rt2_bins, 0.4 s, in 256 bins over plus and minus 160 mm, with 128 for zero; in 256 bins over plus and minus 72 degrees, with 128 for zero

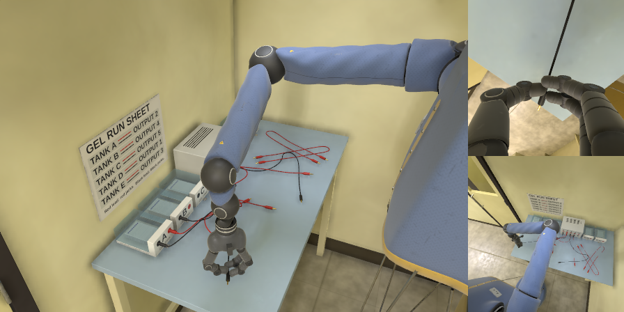R 559 196 81, -1 1 -100, -73 -68 0, 0, tips 0 -11 159, 15 1 158, -15 11 161. Base. Camera 136 843 1016, 43 -71 -55, -86 -51 -2

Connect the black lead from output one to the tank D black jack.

0 127 136 128 128 128 128 255 128 128 128 128 128 128 128 128 128 128 128 128
